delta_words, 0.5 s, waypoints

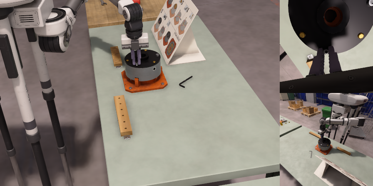R -67 844 1535, 0 100 0, 100 0 3, 11. Base. Camera 976, -3 55 84, 100 6 0

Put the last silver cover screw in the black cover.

R right 1 down 3 cw 43 close 11 B500500500
